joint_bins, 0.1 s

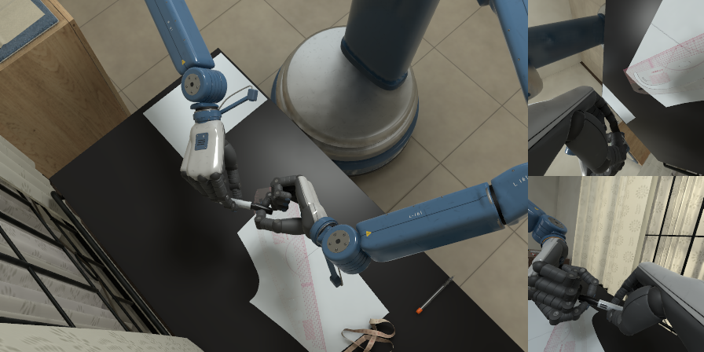R joints 59 21 -84 95 11 -24 81, 731 234 182, 11 64 -76, 77 42 47, 0, tips 21 52 175, 23 84 178, 9 64 89, -15 61 80, -31 59 72. L joints 88 64 -118 93 -23 51 -23, 701 284 179, 59 -73 -35, 79 42 44, 3, tips 24 -48 154, 26 -82 156, 9 -61 97, -14 -57 87, -30 -57 78. Torso joints 428. Camera 894 559 1394, -20 -25 -95, -74 67 -2

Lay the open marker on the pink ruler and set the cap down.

128 128 128 128 128 128 128 0 128 128 128 128 128 128 128 128 128 128 128 128 128 128 128 128 129 128 128 128 128 128 0 128 128 128 128 128 128 128 128 126 128 128 127 127 128 127 128
